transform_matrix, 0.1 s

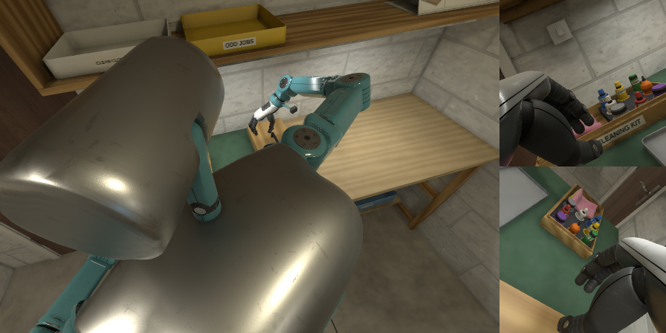R 391 -519 969, 1 2 -100, 66 75 2, 44, tips 15 18 125, 21 76 125, 4 77 125. L 481 12 899, 21 -60 -77, -68 47 -56, 20, tips 15 -30 124, 21 -64 125, 4 -65 125. Base. Camera -112 71 1609, 48 -47 -75, -74 -67 -6
right matrix: -0.751 0.660 0.011 0.391 0.660 0.751 0.016 -0.519 0.002 0.020 -1.000 0.969; gripper: 0.044; thumb: 0.015 0.018 0.125; index: 0.021 0.076 0.125; middle: 0.004 0.077 0.125
left matrix: -0.701 -0.682 0.208 0.481 -0.641 0.473 -0.605 0.012 0.314 -0.557 -0.769 0.899; gripper: 0.020; thumb: 0.015 -0.030 0.124; index: 0.021 -0.064 0.125; middle: 0.004 -0.065 0.125
base: 0.000 0.000 0.000

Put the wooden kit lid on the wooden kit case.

right matrix: -0.790 0.613 0.001 0.383 0.613 0.790 0.002 -0.548 0.000 0.002 -1.000 0.961
left middle: 0.004 -0.064 0.125
